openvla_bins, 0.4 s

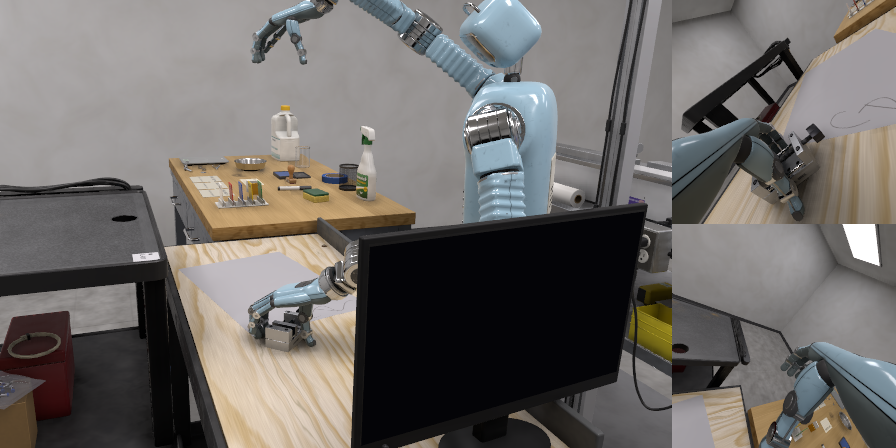R -142 -419 1488, -3 96 27, -91 -13 39, 108, tips 16 23 126, 25 155 127, 7 155 127, -11 156 122, -28 156 103. L -99 224 1199, -3 96 27, 92 13 -37, 88, tips 16 -36 127, 25 -141 127, 6 -142 127, -11 -142 122, -28 -144 106. Camera 562, 3 -96 -27

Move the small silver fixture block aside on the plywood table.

128 128 128 128 128 128 255 128 128 128 128 128 128 128 128 128 128 128 128 128 128 128 128 126 128 128 128 128 180 128 124 128 128 133 128 128 133 128 128 132 128 128 132 128
